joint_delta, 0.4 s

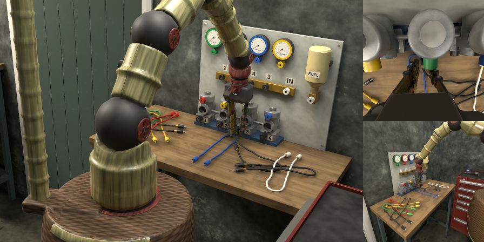R joints 20 35 19 81 -1 42 2, 663 -238 48, 4 -3 -100, -37 -93 1, 26. Torso joints 241. Base. Camera -915 -298 746, 91 15 -39, 18 -98 3

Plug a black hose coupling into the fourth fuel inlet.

R503473503523500501497500 B500500500
